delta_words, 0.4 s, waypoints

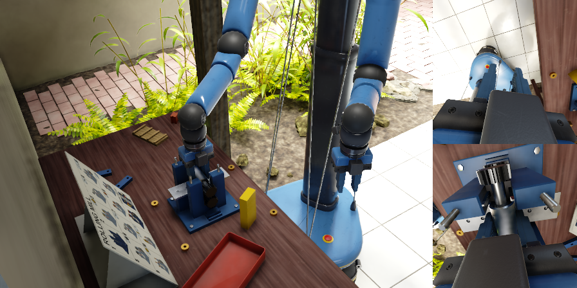R -113 862 994, 0 100 0, -87 0 -49, 37. L 305 815 871, 0 100 0, -100 0 -4, 30. Base. Camera 1778, -4 60 80, 100 7 0

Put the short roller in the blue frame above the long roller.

R right 1 down 4 tipaway 0 open 11 L right 1 up 1 away 1 B500500500
